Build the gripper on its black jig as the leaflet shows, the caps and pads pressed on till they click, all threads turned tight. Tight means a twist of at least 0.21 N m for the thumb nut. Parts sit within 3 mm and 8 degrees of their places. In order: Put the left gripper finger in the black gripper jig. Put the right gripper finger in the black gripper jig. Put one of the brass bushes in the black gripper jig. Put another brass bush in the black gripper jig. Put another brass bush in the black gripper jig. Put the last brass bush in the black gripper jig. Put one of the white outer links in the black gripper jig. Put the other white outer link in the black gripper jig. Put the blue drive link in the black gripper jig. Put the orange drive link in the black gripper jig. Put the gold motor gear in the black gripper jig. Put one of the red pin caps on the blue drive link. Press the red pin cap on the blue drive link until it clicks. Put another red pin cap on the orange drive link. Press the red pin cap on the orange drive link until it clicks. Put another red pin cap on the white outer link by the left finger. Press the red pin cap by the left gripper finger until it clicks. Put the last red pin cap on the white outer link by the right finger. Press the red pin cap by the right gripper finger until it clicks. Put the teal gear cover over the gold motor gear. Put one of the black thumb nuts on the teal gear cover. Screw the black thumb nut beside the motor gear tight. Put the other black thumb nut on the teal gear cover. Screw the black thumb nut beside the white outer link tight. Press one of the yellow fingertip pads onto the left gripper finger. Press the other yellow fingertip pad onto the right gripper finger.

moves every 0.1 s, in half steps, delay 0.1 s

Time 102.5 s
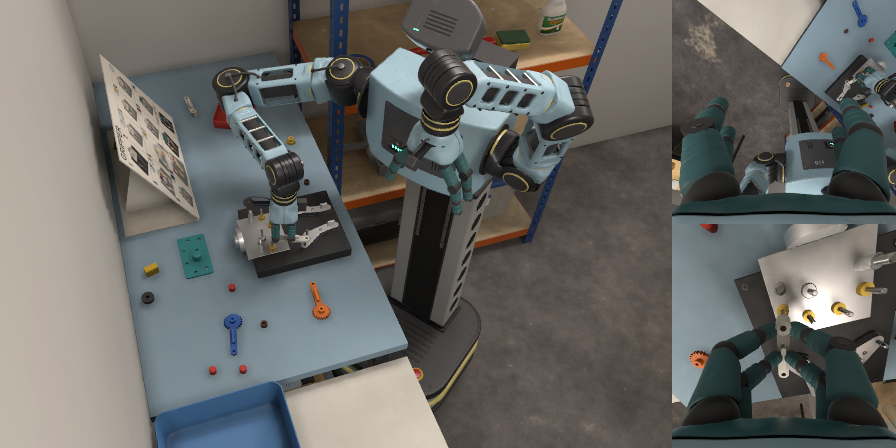C549 R476821516495600500492500600008t518488630i519512630m481508630r481491630e445767585 L545709454500600500419500558112t519566631i519434631m481434631r481566631e604692484

R501516502
R500498500
Rt500513495i500480491m500485492r500514493
hold
R501500502
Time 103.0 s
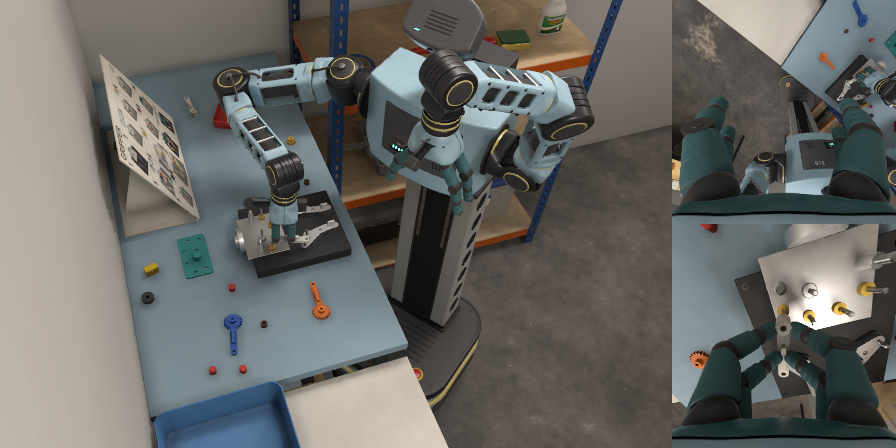C549 R476821516495600500492500600008t518488630i519512631m481508630r481491629e445767585 L545710453500600500419500558112t519566631i519434631m481434631r481566631e604692484

hold
hold
hold
R503506501
R503510501500498500500
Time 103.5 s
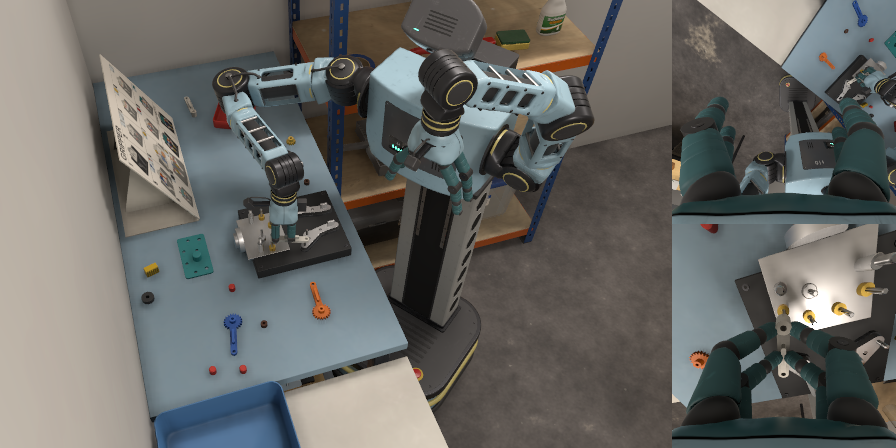C549 R476821516495600500492500600008t518488630i519512631m481508630r481491629e445767585 L545709453500600500419500558112t519566631i519434631m481434631r481566631e604692484

R501514502
R501518502
R501522502
R501500502
hold
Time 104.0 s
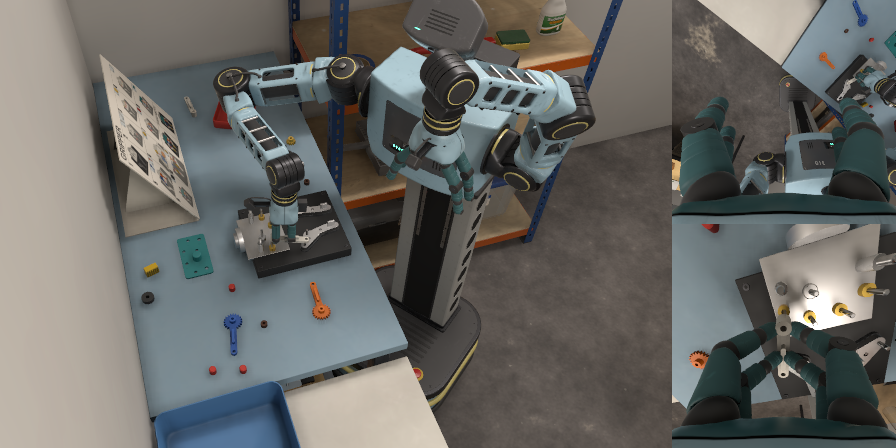C549 R476821516495600499491500600008t518488630i519512631m481507629r481491629e445767585 L545709454500600500419500558112t519566631i519434631m481434631r481566631e604692484

hold
R501500502500500500500
hold
hold
R504500503
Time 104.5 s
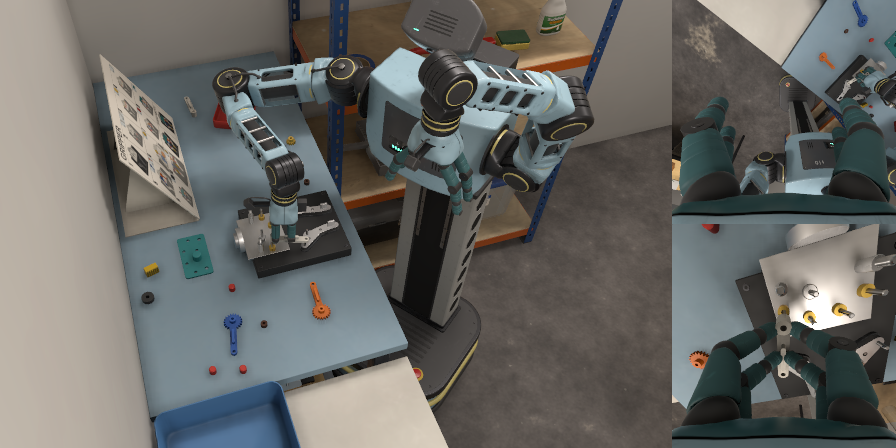C549 R476821516494600499491500600008t518488630i519512631m481507629r481491629e445767585 L545709454500600500419500558112t519566631i519434631m481434631r481566631e604692484

R502498503
R502496503501500497500
hold
hold
R501498502
R501502502
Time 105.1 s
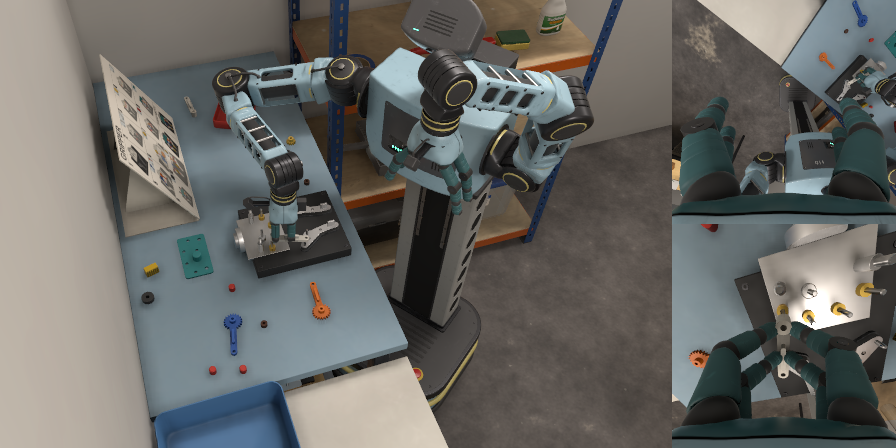C549 R476820516496600500491500600008t518488630i519512631m481507629r481491629e445767585 L545709454500600500419500558112t519566631i519434631m481434631r481566631e604692484

R501506502
R501510502
R501512502
R501516502
R500500500
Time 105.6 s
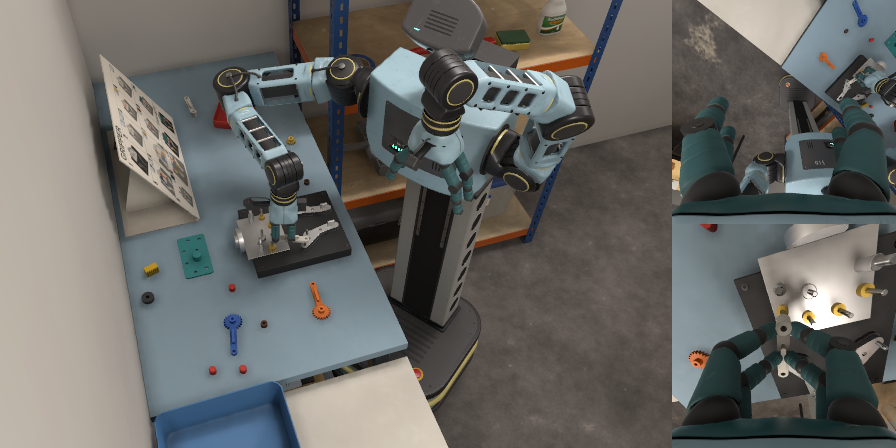C549 R476821516495600499491500600008t518488630i519512631m481508629r481491629e445767585 L545709454500600500419500558112t519566631i519434631m481434631r481566631e604692484

R501500502
hold
R501500502
hold
hold
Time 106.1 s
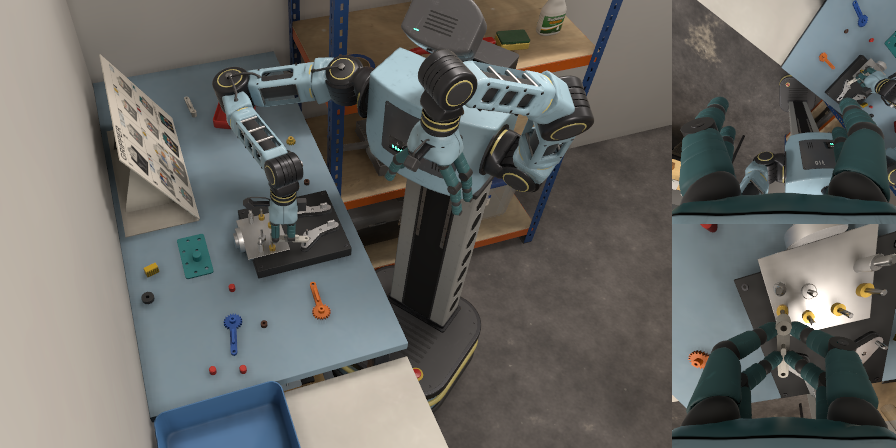C549 R476821516495600500491500600008t518488630i519512631m481508629r481491629e445767585 L545709453500600500419500558112t519566631i519434631m481434631r481566631e604692484

hold
R501504502
R501510502
R501514502
R501516502
R501522502
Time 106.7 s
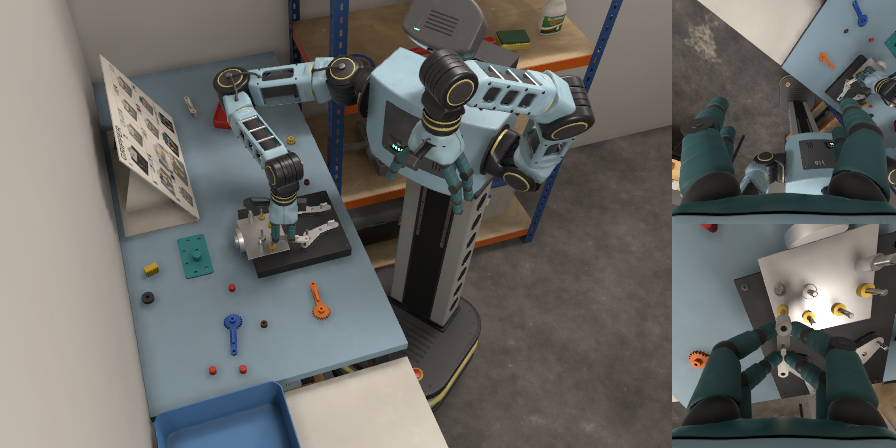C549 R476821516495600499491500600008t518488630i519512631m481508629r481491629e445767585 L545709454500600500419500558112t519566631i519434631m481434631r481566631e604692484

R500500500
hold
hold
R501500502
hold
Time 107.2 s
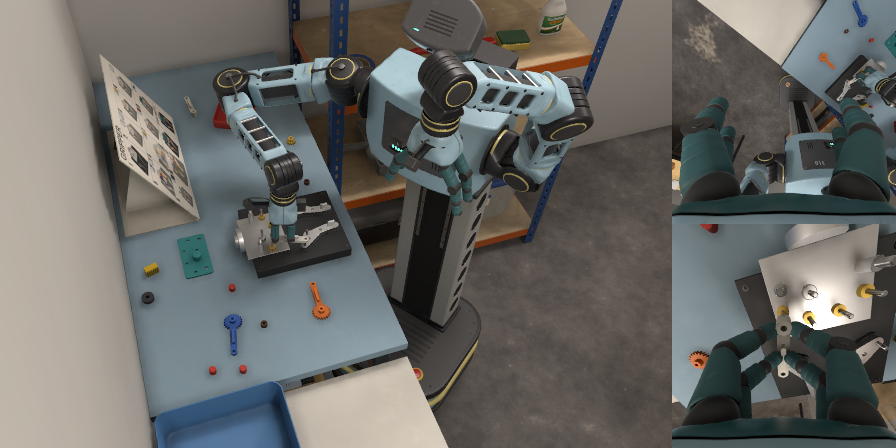C549 R475821516495600500491500600008t518488630i519512631m481508629r481491629e445767585 L545709453500600500419500558112t519566631i519434631m481434631r481566631e604692484

hold
hold
R502500503
R505498504499498498500
hold
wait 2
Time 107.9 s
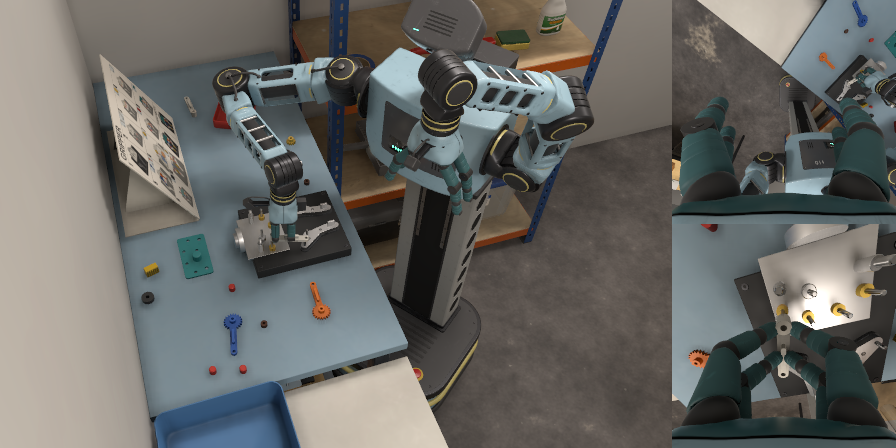C549 R476821516496600499491500600008t518488630i519512631m481508629r481491629e445767586 L545709453500600500419500558112t519566631i519434631m481434631r481566631e604692484

hold
R501504502
R501508502
R501512502
R501516502
